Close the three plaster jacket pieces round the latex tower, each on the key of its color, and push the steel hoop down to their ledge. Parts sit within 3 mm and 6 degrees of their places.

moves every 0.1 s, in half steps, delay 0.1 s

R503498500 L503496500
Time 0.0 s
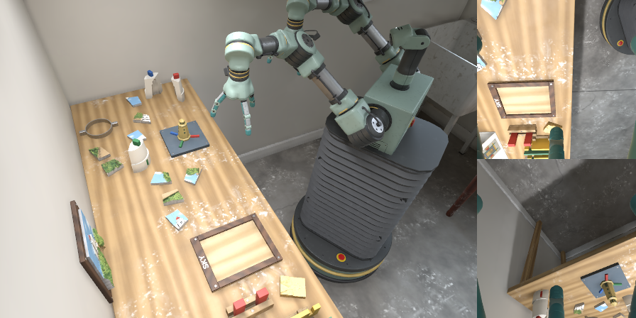C546 R557678554500600500441500419142t500418647i571541647m429541647e617637587 L505674460500600500559500580142t500582647i571459647m429459647e555637504

B501500503
B505500509
B511500519
R501500502 L501500502 B517499528
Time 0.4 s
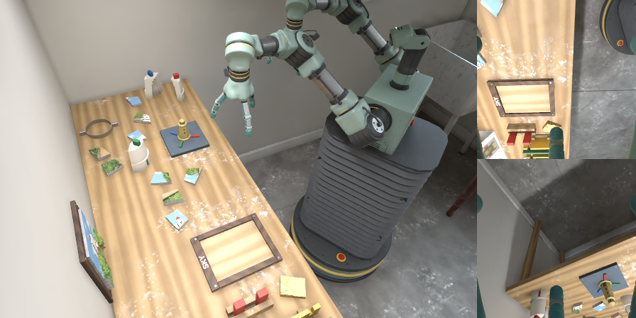C546 R555678552500600500443500418142t500418647i571541647m429541647e613637587 L505674457500600500557500582142t500582647i571459647m429459647e554637502

B522499538
B527500547
B532500555
B536500562
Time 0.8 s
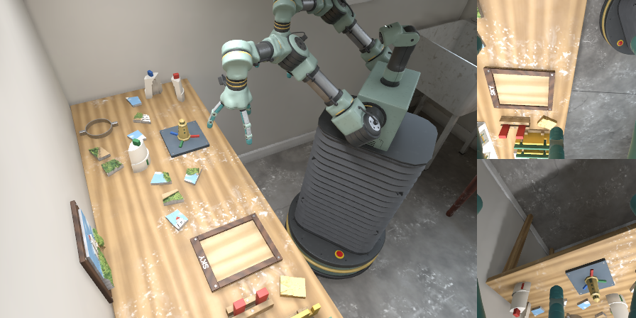C546 R540679545500600500454500411142t500418647i571541647m429541647e594637587 L503674445501600500546500589142t500582647i571459647m429459647e546637495

B539501568
B542501574
B545501578
B547501582
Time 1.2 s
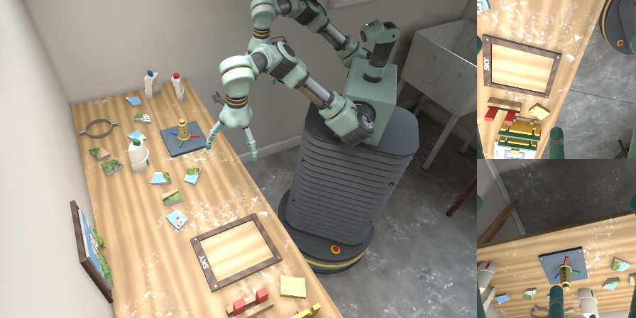C546 R522679531500600500471500404142t500418647i571541647m429541647e572637583 L504674426500600500530500596142t500582647i571459647m429459647e538637485

B548501584
B549501585
B549501585
B548502584
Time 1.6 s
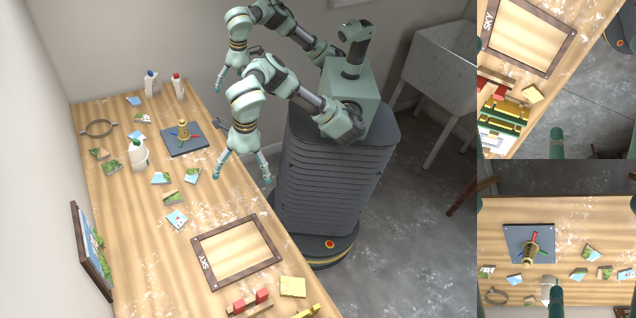C546 R500679505500600500498500400142t500418647i571541647m429541647e531637566 L511674399500600500502500600142t500582647i571459647m429459647e527637463

B547501581
B545501577
B542501573
B538501568
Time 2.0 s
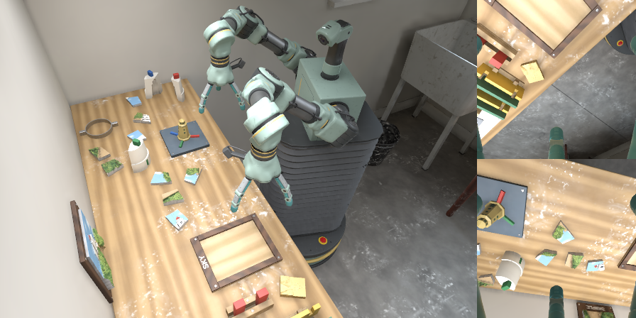C546 R488679479500600500520500402142t500418647i571541647m429541647e504637546 L523674378500600500480500598142t500582647i571459647m429459647e524637444

B535500561
B531500553
B526500545
B520500536
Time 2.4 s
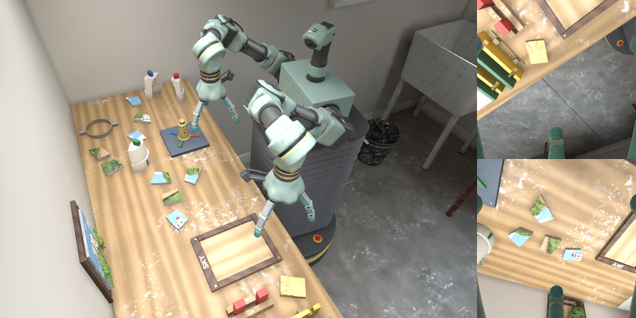C546 R483679460500600500536500407142t500418647i571541647m429541647e488637528 L534674365500600501465500593142t500582647i571459647m429459647e524637431

B515499527
B510499518
hold
hold
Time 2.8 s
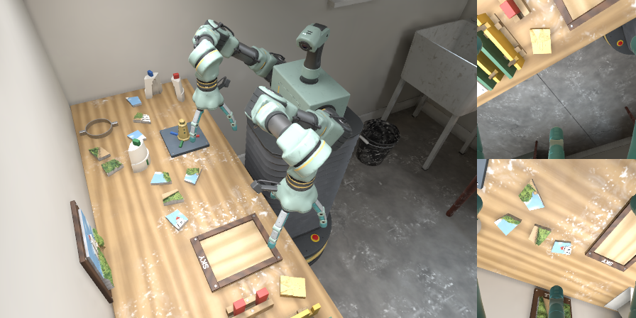C546 R482679453500600500541500409142t500418647i571541647m429541647e483637522 L538674362500600501459500591142t500582647i571459647m429459647e525637427

hold
hold
hold
hold
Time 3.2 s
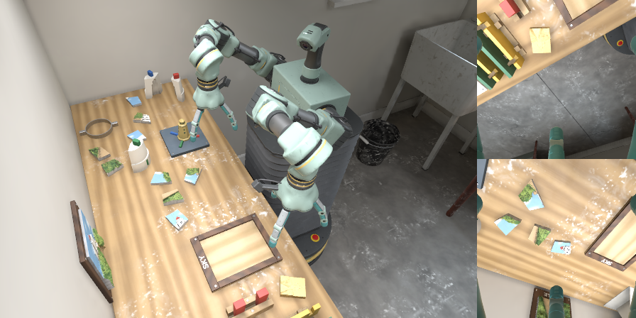C546 R482678453500600500541500409142t500418647i571541647m429541647e483637522 L538674362500600500459500591142t500582647i571459647m429459647e525637427

hold
hold
hold
R495502522500494500500t500507500i494496500m506496500
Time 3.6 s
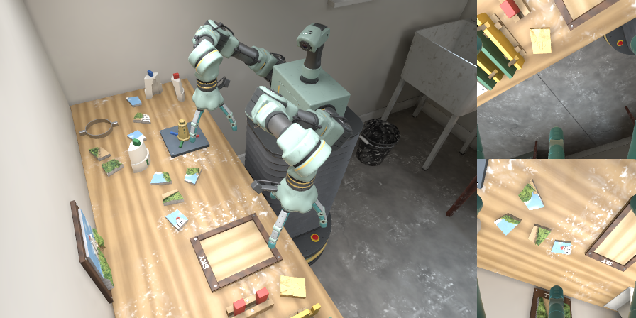C546 R482679453500600500541500409142t500418647i571541647m429541647e483637522 L538674362500600500459500591142t500582647i571459647m429459647e525637427

R485506545500486500500t500512500i490494500m510494500
R470514581500474500500t500511500i490494500m510494500
R460520610500466500500t500509499i491495499m509495499
R452524631500458500500t500506500i491495500m509495500
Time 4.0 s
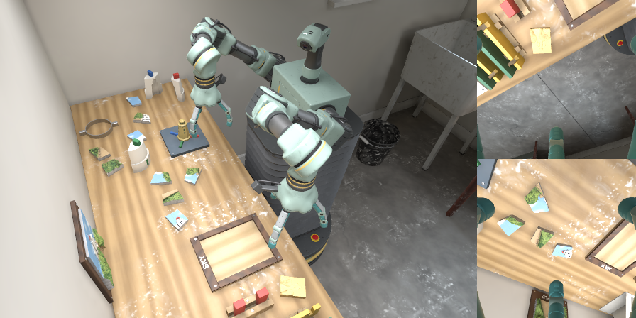C546 R479680460500600500549500413124t500430647i561535647m439535647e480637527 L538674362500600501459500591142t500582647i571459647m429459647e525637427

R448526642500454500500t500505500i490495500m510495500
R448528648500452500500t500506500i490494500m510494500
R448528648500452500500t500507500i490494500m510494500
R448528648502452499500t500508500i490494500m510494500
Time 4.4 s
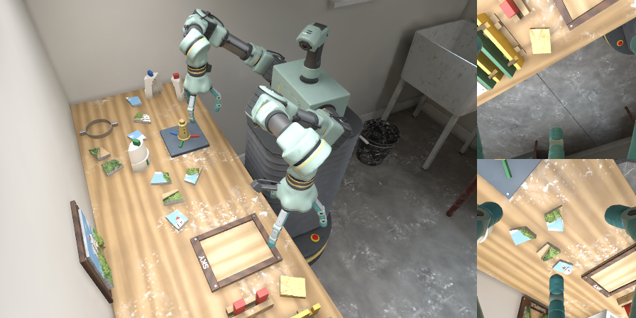C546 R471685483500600500569500428102t500437647i549529647m451529647e471639549 L538674362500600500459500591142t500582647i571459647m429459647e525637427

R448528648502452499500t500508500i490494500m510494500
R446528647502452499500t500508500i490494500m510494500
R448528645500452500500t500508500i490494500m510494500
R448528645500452500500t500509500i489494500m511494500
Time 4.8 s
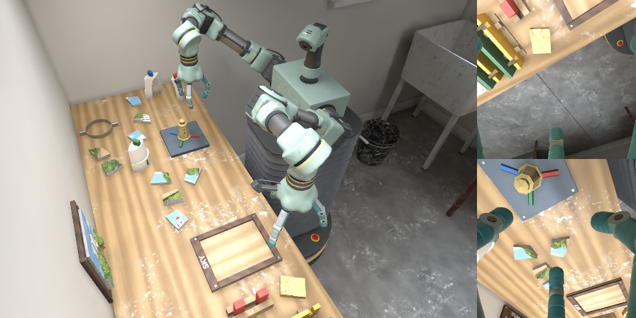C546 R461690509500600500587500451075t500448647i537521647m463521647e468645578 L538674362500600500459500591142t500582647i571459647m429459647e525637427

R448526645501452502500t500510500i489494500m511494500 L501498502
R448526648501452502500t500512500i495497500m506497500
R448528645501452502500t500512500i495497500m505497500
R448528645500452500500t500512500i497498500m503498500
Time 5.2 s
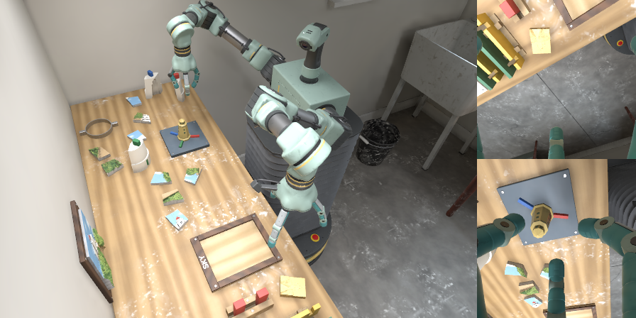C546 R453694529500600500596500473054t500459647i528516647m472516647e471649593 L538674362500600500459500591142t500582647i571459647m429459647e525637427

R448528645500452500500t500503499i494497498m506497498
R448526645502450499500t500513496i481489492m519489492
R448526645501450502500t500503499i497498499m503498499
R447528644501450502500t500514496i487492494m513492494
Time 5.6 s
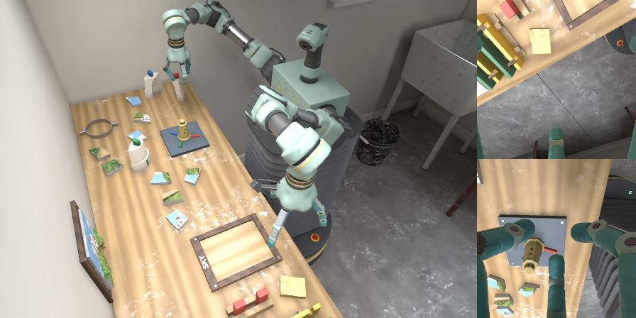C546 R443699555501600499600499503025t500473644i515509643m485509643e479657614 L538674362500600500459500591142t500582647i571459647m429459647e525637427

R447528644501452502500t500498502i510506504m490506504
R450526638501454502500t500498502i508505503
R454524627501456502500
R465518600503466500500
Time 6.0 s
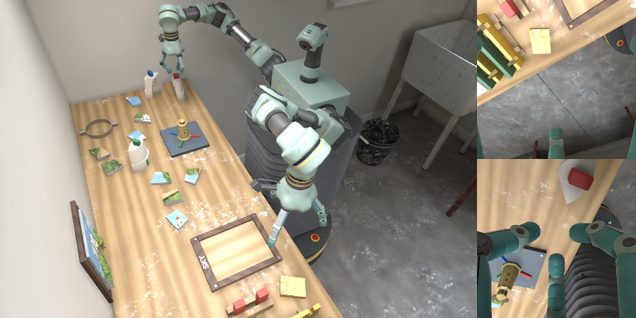C546 R435704575500600499597500525036t500472646i522513646m478513646e484661622 L538674362500600500459500591142t500582647i571459647m429459647e525637427

R477512570503476500500
R489504537501486502500
hold
hold
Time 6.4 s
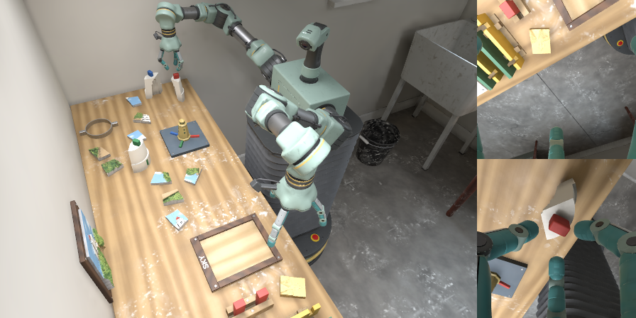C546 R430706587500600499592500538041t500471647i524514646m475514647e487664626 L538674362500600500459500591142t500582647i571459647m429459647e525637427

hold
R503496500
hold
R504504499
R506520495
R509536492t500503499i497498499m504498499
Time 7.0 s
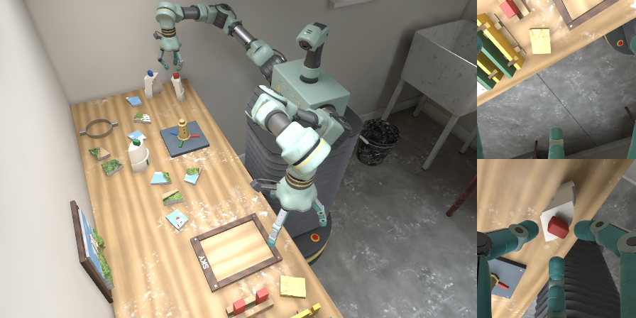C546 R430707587500600500592500539041t500471647i524514646m475514647e487665627 L538674362500600500459500591142t500582647i571459647m429459647e525637427

R509548492t500514495i484491493m517490493
R508550494t500507500i494497500m506496500
R506544498t500509501i493496501m508495501
R504532499t500506503i496498504m503498504
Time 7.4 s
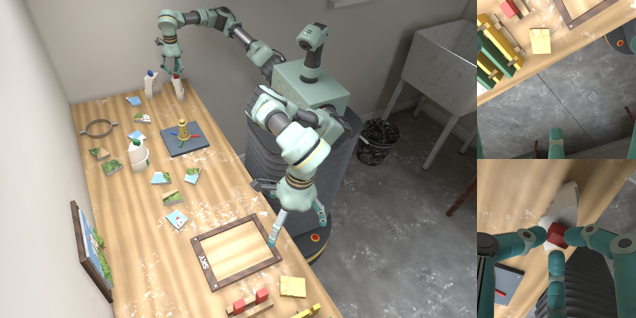C546 R431715586500600500592500539022t500480646i516510645m484509645e487669628 L538674362500600500459500591142t500582647i571459647m429459647e525637427

R504518499t500506497i492495496m509495496
Rt500515490i479488485m522488484
Rt500521484i471484474m530483473
Rt500519488i473486479m527486478
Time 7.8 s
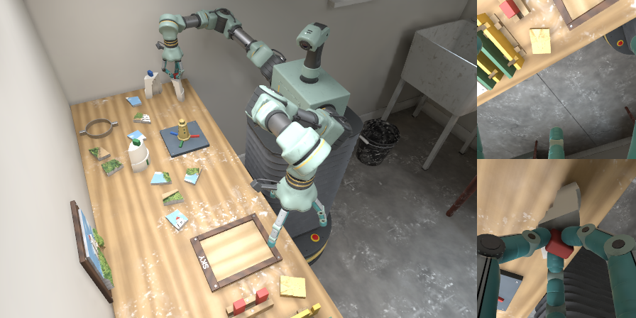C546 R432718586500600500592500539013t500485644i513506644m487506645e487670629 L538674362500600500459500591142t500582647i571459647m429459647e525637427

Rt500514492i479490486m522490485
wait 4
R504492499
hold
hold
Rt500516490i475488482m526488481
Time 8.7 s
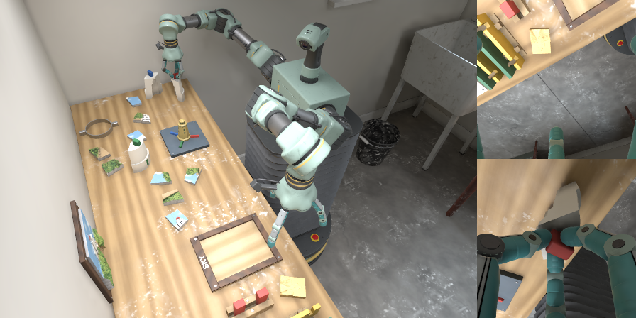C546 R432718586500600499592500539012t500486643i513506644m487506644e487671629 L538674362500600500459500591142t500582647i571459647m429459647e525637427

Rt500519488i472487478m529486477
Rt500522485i469485474m532485473
hold
R504486499t500521486
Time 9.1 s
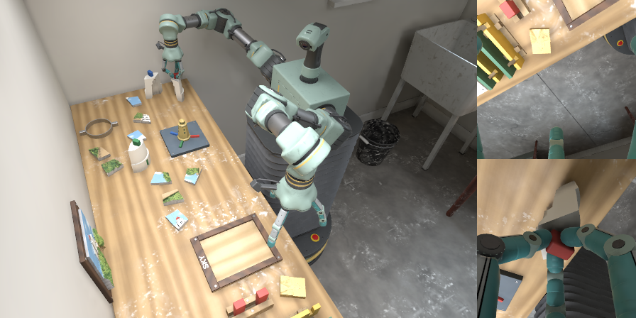C546 R432718586500600499592500539012t500487643i513506644m487506644e487671629 L538674362500600500459500591142t500582647i571459647m429459647e525637427

R504466499t500520487
R510442490
R523418471
R543416445
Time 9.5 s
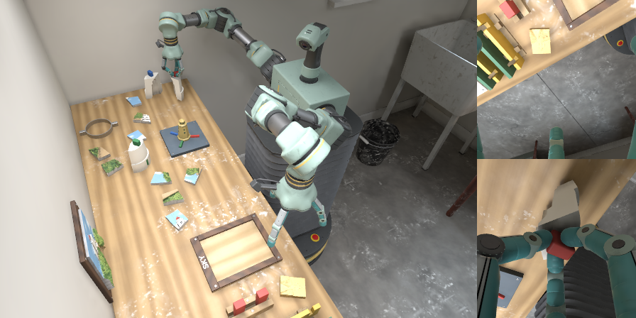C546 R432714586500600499592500539011t500487642i513506644m487506644e487669628 L538674362500600500459500591142t500582647i571459647m429459647e525637427

R566436413
R584466388
R594488375
R599498371
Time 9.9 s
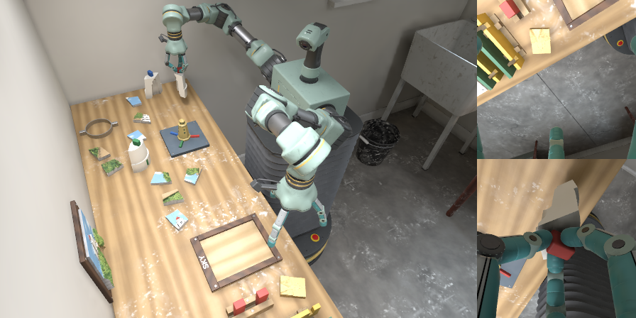C546 R440704574500600500592501539011t500487642i513506644m487506644e486663625 L538674362500600500459500591142t500582647i571459647m429459647e525637427

R600500370
R602500368499498498500
R602500368
R601500367
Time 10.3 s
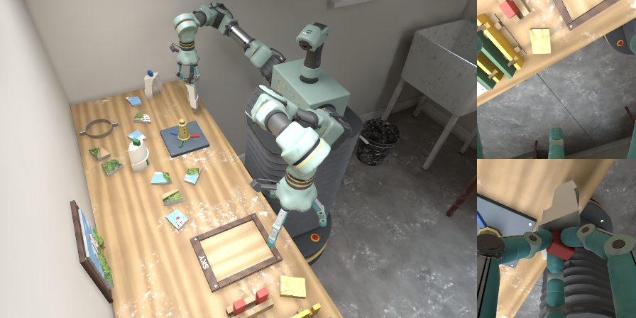C546 R455704554499600500592500539011t500487642i513506644m487506644e480660618 L538674362500600500459500591142t500582647i571459647m429459647e525637427

R599500368t500520488i468485473
R592500366
R576502361
R541504369
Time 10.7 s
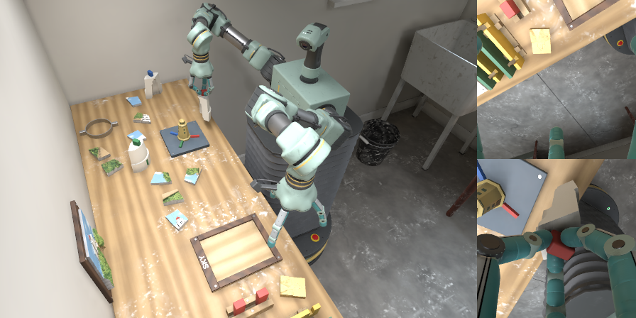C546 R471705533499600500592500540011t500487643i512506644m487506644e472655602 L538674362500600500459500591142t500582647i571459647m429459647e525637427

R481512400
R434514435
R421514469
R437510489
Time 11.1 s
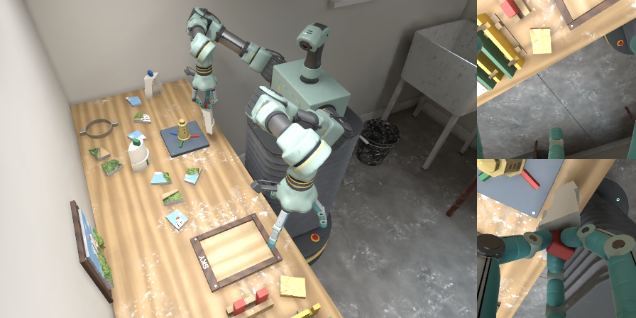C546 R472707515500600500592500539011t500487643i512506644m487506644e465653585 L538674362500600500459500591142t500582647i571459647m429459647e525637427

R465504498498498501500
Re500498497
hold
Rt500519488i468486473m533485472
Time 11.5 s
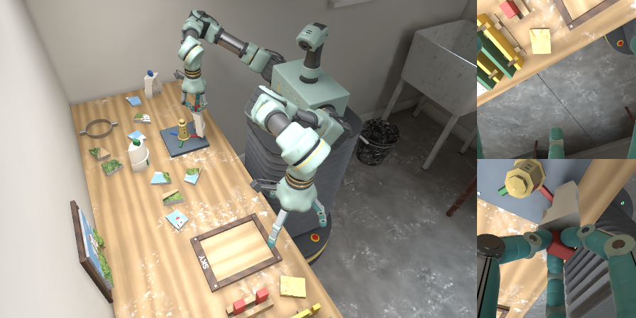C546 R463708513500600500592500540011t500487643i512506644m487506644e465654584 L538674362500600500459500591142t500582647i571459647m429459647e525637427

hold
hold
R496500501
R487506500502500499500
R477512498503500497500
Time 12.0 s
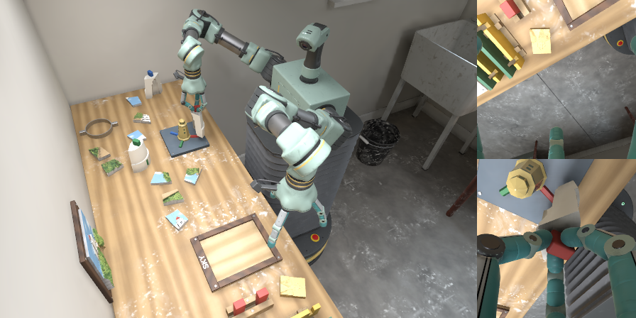C546 R463709513500600499592500540011t500487643i512507644m487506644e465654584 L538674362500600500459500591142t500582647i571459647m429459647e525637427

R472516497503500495500
R473516499
R476512499502500496500
R479508499i467486472
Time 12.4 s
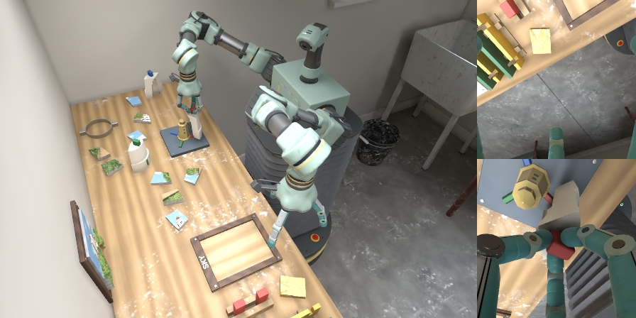C546 R458712513503600501592497540011t500487643i512507644m487506644e463656582 L538674362500600500459500591142t500582647i571459647m429459647e525637427

R480502498
R483500498
R487498500
R493500501
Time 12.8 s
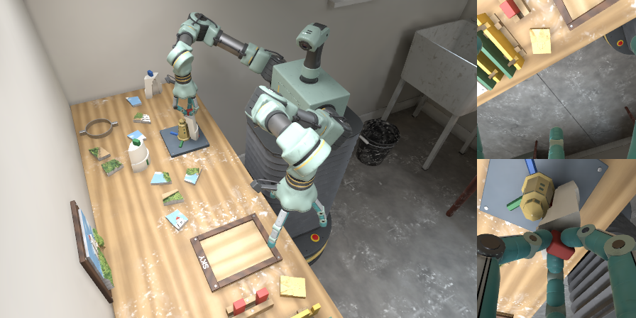C546 R455713512503600502592496540011t500487643i512507644m487506644e463656581 L538674362500600500459500591142t500582647i571459647m429459647e525637427

R497500500
R500504500
R501506502t500518489m534485471
hold
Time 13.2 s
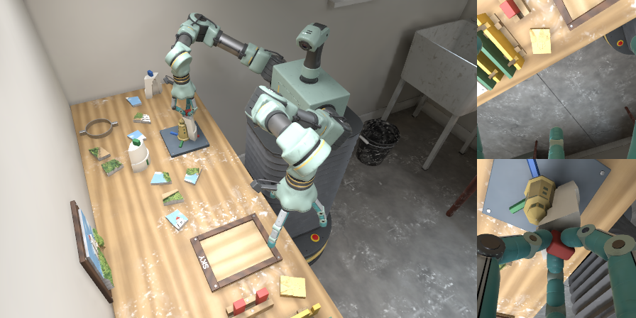C546 R454714512503600502591496540011t500487643i512507644m487506644e463657581 L538674362500600500459500591142t500582647i571459647m429459647e525637427

hold
R503500500
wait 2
Rt500511494i478490485m523490485
R503498500t500502499i496498498m504498498
Rt500499500i501500500m499500500
R503492500t500498500i502501500m498501500
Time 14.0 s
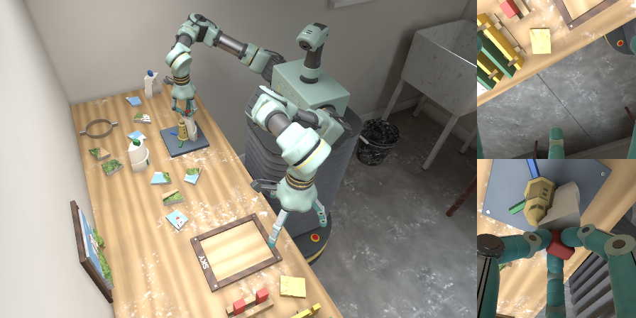C546 R454714512503600502592496540014t500486643i514507644m486506644e463657581 L538674362500600500459500591142t500582647i571459647m429459647e525637427

R503476500t500497500i502502500m498502500
R501456504500498500500t500493500i506504500m494504500
R487438526500484500500t500490502i509506501m492506501
R471434550500466500500t500491503i508506502m492506502
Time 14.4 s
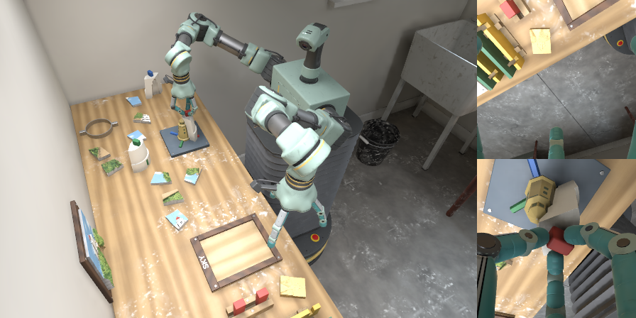C546 R454710513503600502591496541023t500480643i518509644m482509644e464654581 L538674362500600500459500591142t500582647i571459647m429459647e525637427

R449450580498444501500t500494503i505504502
R435474601498428501500t500497501
R425492614498418501500t500498501
R422500620500414500500m499501500
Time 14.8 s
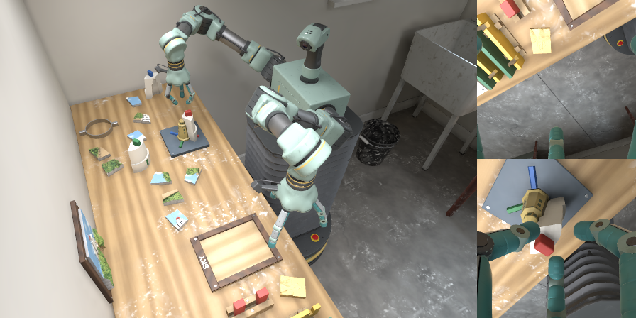C546 R446703525502600502575497566039t500473646i524514646m476514646e468652591 L538674362500600500459500591142t500582647i571459647m429459647e525637427

R421502621500414500500i501500500
R422502620500414500500
R422502620498414501500
R422504620498412501500
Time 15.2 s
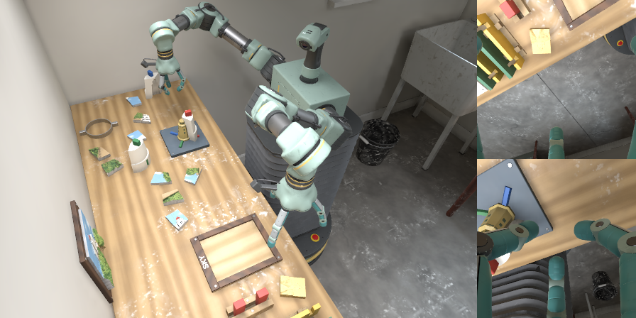C546 R434704541502600502542497591041t500472647i525514646m475514646e471653599 L538674362500600500459500591142t500582647i571459647m429459647e525637427

R422504620498412501500
R422504620498412501500
R422502620498412501500
R424502619498412501500e494516502
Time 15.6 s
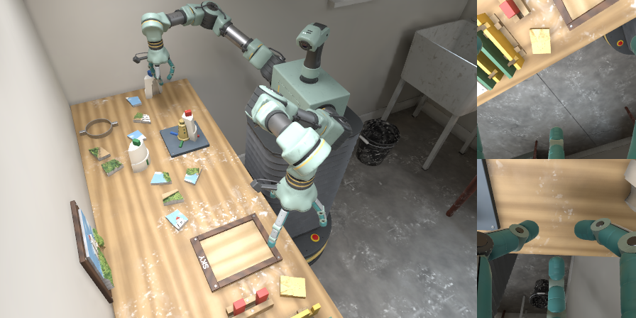C546 R421705560501600501496499600041t500472647i525514646m475514646e474654605 L538674362500600500459500591142t500582647i571459647m429459647e525637427

R424508619500412503500e483528495
R427514613500416503500e476532486
R438518599500426503500
R452518577500440503500
